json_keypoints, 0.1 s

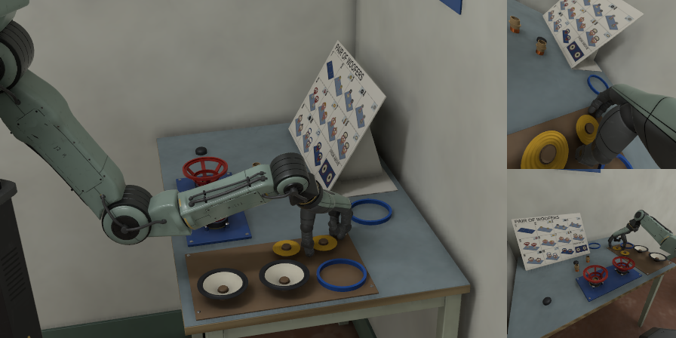R 423 -515 21, 1 0 -100, 94 -34 1, 74, tips 19 10 149, 30 103 150, 8 103 150, -13 49 80. Base. Camera -947 -1022 999, 79 39 -48, 42 -91 -5
{"arm": {"points": [421.8, -514.1, 141.1, 378.7, -498.3, 20.6, 467.1, -530.7, 21.6], "thumb": [19.3, 9.7, 148.8], "index": [30.5, 102.7, 149.8], "middle": [8.1, 103.4, 149.5], "ring": [-13.4, 48.7, 79.8]}, "base": [0.0, 0.0, 0.000]}

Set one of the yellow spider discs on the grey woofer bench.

{"arm": {"points": [421.8, -514.1, 141.2, 385.2, -500.8, 20.8, 460.6, -528.4, 21.6], "thumb": [19.3, 17.9, 148.8], "index": [30.5, 93.9, 149.8], "middle": [8.1, 94.7, 149.6], "ring": [-13.4, 48.8, 79.8]}, "base": [0.3, 0.0, 0.000]}
